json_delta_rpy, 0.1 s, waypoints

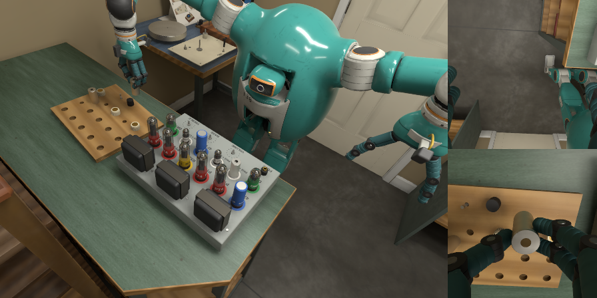R 383 -358 148, 1 0 -100, -1 100 0, 17, tips 0 -17 145, 12 18 147, -12 17 146. L 342 401 273, 0 0 -100, 0 -100 0, 126, tips 0 75 145, 12 -74 147, -12 -74 147. Base. Camera 824 298 650, -59 -35 -73, -61 79 11

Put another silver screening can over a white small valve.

{"right": {"position": {"x": 3.7, "y": 64.5, "z": 35.0}, "rotation": {"roll": 0.3, "pitch": 0.7, "yaw": 6.6}, "grip": 0.02, "thumb": {"thumb_x": 0.0, "thumb_y": 18.0, "thumb_z": -8.0}, "index": {"index_x": 0.0, "index_y": -16.1, "index_z": -6.0}, "middle": {"middle_x": 0.0, "middle_y": -13.1, "middle_z": -5.0}}, "left": {"position": {"x": 1.0, "y": -0.4, "z": -0.7}}, "base": {"forward": 0.1, "left": 0.1, "turn_left": 0.0}}
